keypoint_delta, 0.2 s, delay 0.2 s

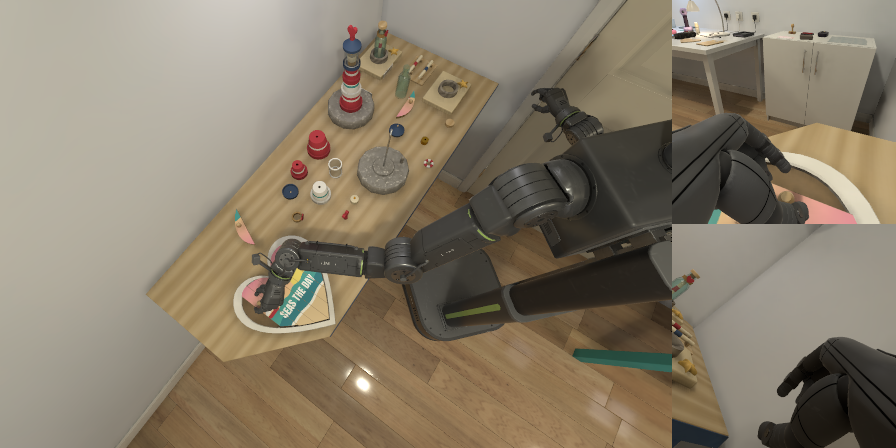R 645 831 746, -16 71 69, -31 -70 64, 16, tips 13 20 104, 13 59 105, 6 37 62, -8 34 55, -18 33 50. L -260 899 92, -66 75 -7, -10 0 99, 17, tips 10 -18 104, 13 -59 105, 5 -36 62, -8 -34 56, -18 -33 50. Base. Camera 1792, -3 94 35, 100 3 0

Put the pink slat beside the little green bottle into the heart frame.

R500500500501503497499497503t500500500i500500500m500500500r500500500l500500501 L481425538491483532473480542t502499500i500499500m500500500r500500500l500500500 B500500500
